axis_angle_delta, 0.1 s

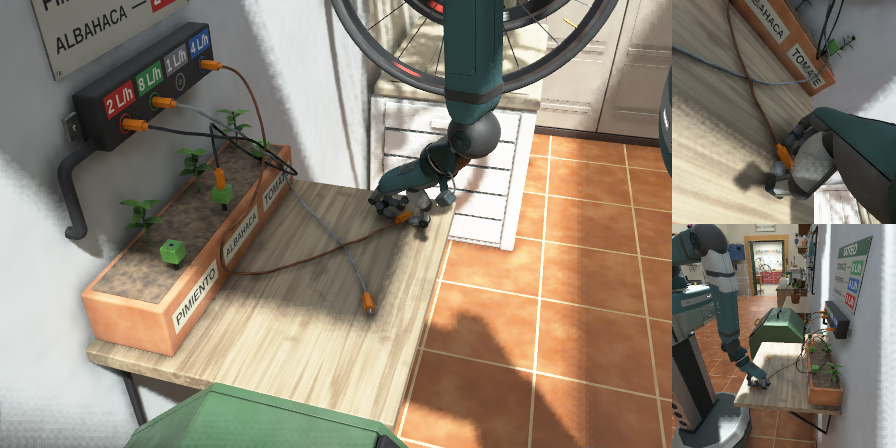R 486 -126 -4, -1 -16 -99, 100 -10 0, 15, tips 17 26 107, 17 68 107, 6 44 74. Base. Camera 218 724 619, 34 -74 -58, -91 -41 -2

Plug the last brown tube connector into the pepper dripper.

position: -0.1 0.0 -0.2; rotation: 0.16 0.96 0.24 0.2; gripper: 1.0; thumb: 0.1 0.4 0.0; index: 0.0 -0.4 0.1; middle: 0.0 0.0 0.0
base: 0.0 0.0 0.0
